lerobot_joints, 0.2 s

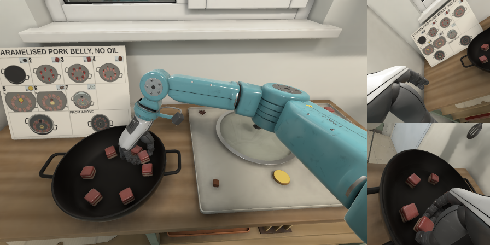R joints 93 27 -77 87 96 -74 -40, 544 -59 35, 2 -14 -99, -11 98 -14, 24, tips 16 27 124, 21 65 125, 4 66 125. L joints 82 70 -12 134 89 -115 51, 410 330 264, 0 0 -100, -100 0 0, 96, tips 15 12 123, 21 -106 124, 4 -106 125. Torso joints 150. Base. Head -26 42. Camera 217 -36 438, 67 -32 -66, -43 -90 0
{"right_j1.pos": 93.3, "right_j2.pos": 27.2, "right_j3.pos": -76.7, "right_j4.pos": 87.3, "right_j5.pos": 96.0, "right_j6.pos": -73.6, "right_j7.pos": -39.8, "right_grip.pos": 25, "right_thumb_x.pos": 15.5, "right_thumb_y.pos": 27.0, "right_thumb_z.pos": 124.3, "right_index_x.pos": 21.1, "right_index_y.pos": 65.4, "right_index_z.pos": 125.3, "right_middle_x.pos": 4.0, "right_middle_y.pos": 65.9, "right_middle_z.pos": 125.2, "left_j1.pos": 82.0, "left_j2.pos": 70.3, "left_j3.pos": -11.9, "left_j4.pos": 134.0, "left_j5.pos": 89.4, "left_j6.pos": -115.0, "left_j7.pos": 50.7, "left_grip.pos": 100, "left_thumb_x.pos": 15.2, "left_thumb_y.pos": 12.0, "left_thumb_z.pos": 123.1, "left_index_x.pos": 21.2, "left_index_y.pos": -105.7, "left_index_z.pos": 124.2, "left_middle_x.pos": 4.1, "left_middle_y.pos": -106.2, "left_middle_z.pos": 125.3, "t1.pos": 149.7, "forward.pos": 0.0, "left.pos": 0.0, "turn_left.pos": 0.0, "pan.pos": -25.6, "tilt.pos": 41.6}

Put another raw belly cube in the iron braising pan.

{"right_j1.pos": 92.4, "right_j2.pos": 27.2, "right_j3.pos": -76.9, "right_j4.pos": 87.2, "right_j5.pos": 95.3, "right_j6.pos": -72.9, "right_j7.pos": -40.2, "right_grip.pos": 9, "right_thumb_x.pos": 16.0, "right_thumb_y.pos": 33.5, "right_thumb_z.pos": 122.9, "right_index_x.pos": 20.6, "right_index_y.pos": 60.8, "right_index_z.pos": 124.3, "right_middle_x.pos": 4.0, "right_middle_y.pos": 63.9, "right_middle_z.pos": 124.7, "left_j1.pos": 82.0, "left_j2.pos": 70.3, "left_j3.pos": -11.9, "left_j4.pos": 134.0, "left_j5.pos": 89.5, "left_j6.pos": -115.0, "left_j7.pos": 50.7, "left_grip.pos": 100, "left_thumb_x.pos": 15.2, "left_thumb_y.pos": 12.0, "left_thumb_z.pos": 123.1, "left_index_x.pos": 21.2, "left_index_y.pos": -105.7, "left_index_z.pos": 124.2, "left_middle_x.pos": 4.1, "left_middle_y.pos": -106.2, "left_middle_z.pos": 125.3, "t1.pos": 149.8, "forward.pos": 0.0, "left.pos": 0.0, "turn_left.pos": 0.0, "pan.pos": -25.4, "tilt.pos": 41.6}
